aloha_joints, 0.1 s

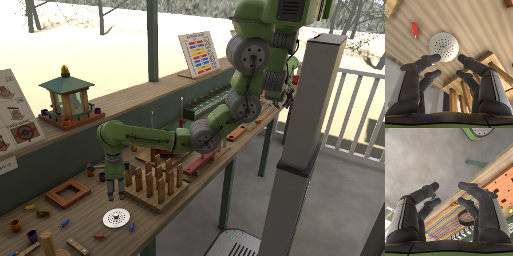R joints 85 -19 65 66 123 145 -7, 112 -584 202, 0 0 -100, 72 69 0, 35, tips 18 -26 147, 18 26 147, -18 26 147, -18 -26 147. L joints 39 -2 37 66 137 124 -128, 413 465 109, 1 0 -100, 69 -72 0, 32, tips 18 24 147, 18 -23 146, -18 -23 146, -18 23 146. Torso joints 802. Base. Camera -219 1012 785, 46 -77 -44, -85 -53 5
[0.680, -0.043, 0.643, 1.149, 2.391, 2.162, -2.240, 0.25, 0.018, 0.024, 0.147, 0.018, -0.023, 0.146, -0.018, -0.023, 0.146, -0.018, 0.023, 0.146, 1.492, -0.339, 1.131, 1.148, 2.141, 2.523, -0.118, 0.28, 0.018, -0.026, 0.147, 0.018, 0.026, 0.147, -0.018, 0.026, 0.147, -0.018, -0.026, 0.147, 0.802, 0.000, 0.000, 0.000]

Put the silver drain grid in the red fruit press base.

[0.711, -0.049, 0.601, 1.144, 2.426, 2.095, -2.236, 0.25, 0.018, 0.024, 0.147, 0.018, -0.024, 0.146, -0.018, -0.024, 0.146, -0.018, 0.024, 0.146, 1.489, -0.338, 1.131, 1.148, 2.140, 2.524, -0.117, 0.28, 0.018, -0.026, 0.147, 0.018, 0.026, 0.147, -0.018, 0.026, 0.147, -0.018, -0.026, 0.147, 0.802, 0.000, 0.000, 0.000]
